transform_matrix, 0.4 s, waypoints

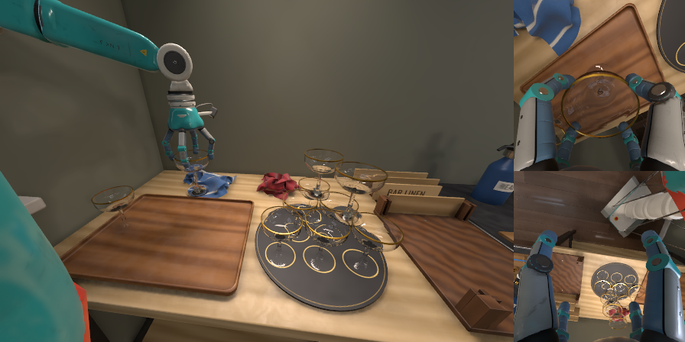R 318 -162 439, 0 0 -100, 0 100 0, 126, tips 0 -73 123, 72 0 123, 0 72 123, -72 0 123. L 353 489 220, 0 1 -100, 73 -68 0, 85, tips 0 51 124, 48 0 124, 0 -48 124, -48 0 123. Head 42 25. Camera 144 62 381, 67 61 -42, 67 -74 0
right matrix: -1.000 0.001 0.003 0.318 0.001 1.000 -0.003 -0.162 -0.003 -0.003 -1.000 0.439; gripper: 0.126; thumb: 0.000 -0.073 0.123; index: 0.072 0.000 0.123; middle: 0.000 0.072 0.123; ring: -0.072 0.000 0.123
left matrix: 0.681 0.732 0.003 0.353 0.732 -0.681 0.006 0.489 0.006 -0.002 -1.000 0.220; gripper: 0.085; thumb: 0.000 0.051 0.124; index: 0.048 0.000 0.124; middle: 0.000 -0.048 0.124; ring: -0.048 0.000 0.123
head: 0.732 0.436

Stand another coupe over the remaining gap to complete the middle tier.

right matrix: -1.000 0.001 0.002 0.318 0.001 1.000 -0.003 -0.162 -0.002 -0.003 -1.000 0.439
left matrix: 0.570 0.822 0.001 0.397 0.822 -0.570 -0.002 0.354 -0.001 0.002 -1.000 0.255; gripper: 0.070; thumb: 0.000 0.043 0.123; index: 0.034 0.000 0.123; middle: 0.000 -0.034 0.123; ring: -0.035 0.000 0.122
